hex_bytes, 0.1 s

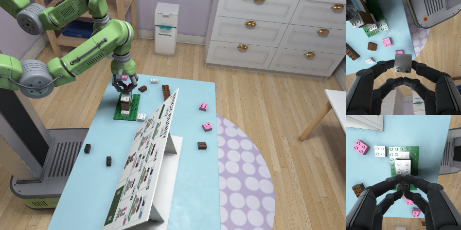R -148 670 724, 1 100 1, -100 1 4, 2, tips 19 -9 146, 18 9 145, -18 9 145, -18 -10 146. L -227 603 887, 10 98 16, -91 3 40, 24, tips 18 19 145, 18 -21 146, -18 -4 140, -18 5 140. Base. Camera 1498, 5 75 66, 100 -7 0

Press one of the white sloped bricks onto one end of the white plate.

800800800800800800FD78018257FA8007D67E48007BD7E48008387ED800800800800800800EBF800800800800800800800800800800800800800800800
